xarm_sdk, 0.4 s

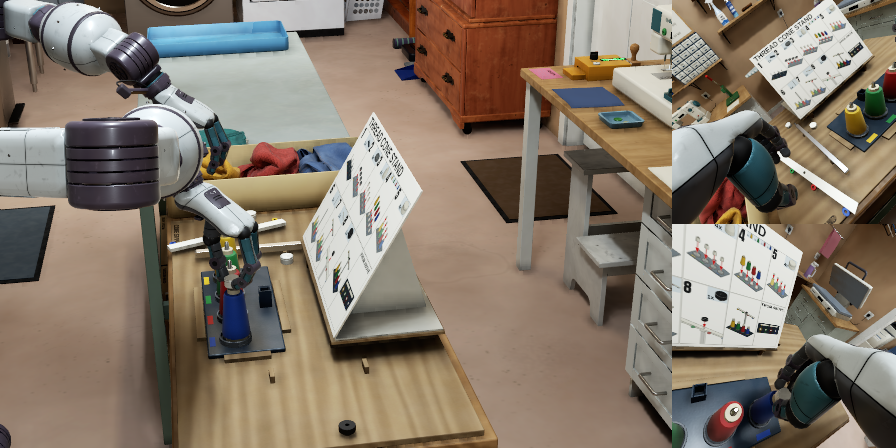R 615 -119 150, -1 0 -100, 77 -64 -1, 17, tips 22 38 153, 34 73 154, 8 77 154. L 570 328 190, 1 0 -100, -98 21 -1, 46, tips 21 -25 153, 34 -91 155, 9 -91 155. Base. Camera 563 -1747 971, 13 90 -41, 99 -15 -2
right.set_servo_cartesian([615.0, -118.9, 150.3, -179.5, 0.2, 50.0])
right.set_gripper_position(119)
right.move_thumb(22.2, 37.9, 153.3)
right.move_index(34.1, 73.3, 154.4)
right.move_middle(8.3, 76.5, 154.1)
left.set_servo_cartesian([569.6, 328.1, 190.1, -179.4, 0.4, -102.1])
left.set_gripper_position(326)
left.move_thumb(21.3, -24.8, 153.3)
left.move_index(33.8, -90.9, 155.0)
left.move_middle(8.9, -90.8, 154.7)
base.move(0.0, 0.0, 0.0)

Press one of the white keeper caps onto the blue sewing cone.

right.set_servo_cartesian([614.2, -118.0, 144.9, -179.4, 0.1, 50.0])
right.set_gripper_position(12)
right.move_thumb(23.3, 51.4, 149.7)
right.move_index(32.2, 67.0, 151.7)
right.move_middle(8.1, 69.3, 151.4)
left.set_servo_cartesian([569.6, 328.5, 190.2, -179.4, 0.3, -102.1])
left.set_gripper_position(325)
left.move_thumb(21.7, -24.2, 153.7)
base.move(-0.1, 0.0, 0.0)
